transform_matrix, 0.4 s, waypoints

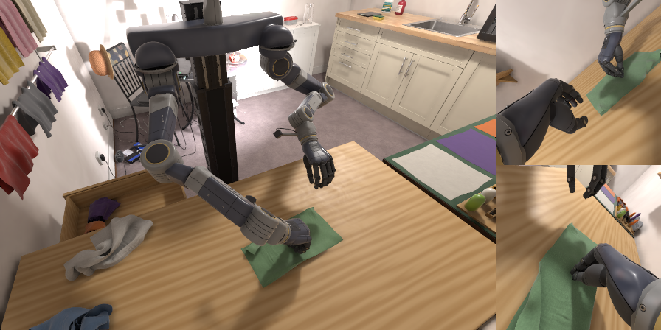R 584 9 796, 0 3 -100, -9 100 3, 0, tips 14 44 125, 23 50 126, 4 48 126, -13 47 121, -27 49 109. L 462 170 872, 42 -7 -91, -89 14 -42, 29, tips 15 -25 125, 21 -69 126, 4 -69 125, -13 -70 122, -28 -72 109. Base. Camera 872 -241 1449, -69 28 -67, 40 92 -3
right matrix: -0.996 -0.087 0.000 0.584 -0.087 0.996 0.033 0.009 -0.003 0.033 -0.999 0.796; gripper: 0.000; thumb: 0.014 0.044 0.125; index: 0.023 0.050 0.126; middle: 0.004 0.048 0.126; ring: -0.013 0.047 0.121; little: -0.027 0.049 0.109
left matrix: -0.156 -0.895 0.418 0.462 -0.988 0.140 -0.070 0.170 0.004 -0.424 -0.906 0.872; gripper: 0.029; thumb: 0.015 -0.025 0.125; index: 0.021 -0.069 0.126; middle: 0.004 -0.069 0.125; ring: -0.013 -0.070 0.122; little: -0.028 -0.072 0.109
base: 0.000 0.000 0.000

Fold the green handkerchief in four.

right matrix: -0.996 -0.087 0.000 0.584 -0.087 0.996 0.033 0.014 -0.002 0.033 -0.999 0.804; gripper: 0.004; thumb: 0.016 0.034 0.124; index: 0.022 0.060 0.126; middle: 0.004 0.059 0.126; ring: -0.013 0.058 0.121; little: -0.028 0.060 0.110
left matrix: -0.156 -0.895 0.418 0.462 -0.988 0.140 -0.069 0.170 0.003 -0.423 -0.906 0.872; middle: 0.004 -0.068 0.125; little: -0.027 -0.071 0.109
